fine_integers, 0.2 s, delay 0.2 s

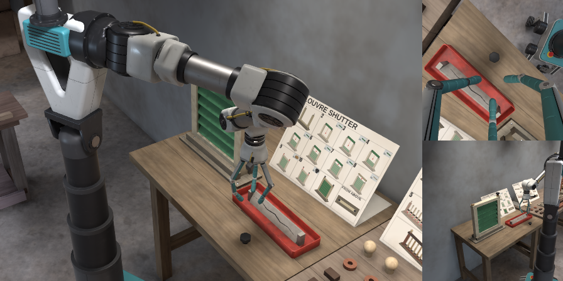R 271 -429 148, -1 -1 -100, 20 98 -1, 52, tips 0 -32 199, 28 16 199, -28 16 200. Base. Camera -870 -965 1206, 71 42 -56, 52 -86 0
27086,-42918,14802,-3110,-31195,124,5158,0,-3218,19947,2808,1586,19919,-2778,1615,19959,0,0,0

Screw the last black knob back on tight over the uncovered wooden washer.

22389,-44280,6955,2856,-31232,74,5181,0,-3228,19946,2828,1588,19919,-2794,1617,19958,11,2,4
